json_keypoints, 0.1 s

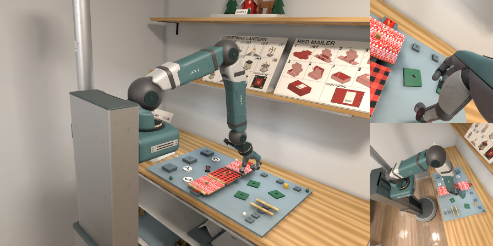R 577 -130 981, 2 4 -100, 94 -33 1, 33, tips 16 10 118, 17 72 108, 6 43 74. Base. Camera -484 -718 1582, 68 66 -30, 71 -70 5
{"arm": {"points": [574.2, -134.5, 1100.9, 551.9, -120.9, 980.9, 601.6, -138.3, 981.2], "thumb": [16.0, 9.9, 118.5], "index": [16.7, 71.5, 107.6], "middle": [5.8, 43.5, 74.5]}, "base": [0.0, 0.0, 0.000]}

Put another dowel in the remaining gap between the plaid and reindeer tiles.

{"arm": {"points": [534.0, -185.8, 1096.7, 518.6, -169.6, 976.9, 556.8, -188.9, 977.0], "thumb": [16.0, 19.9, 106.5], "index": [16.4, 69.5, 107.6], "middle": [6.6, 43.8, 75.2]}}
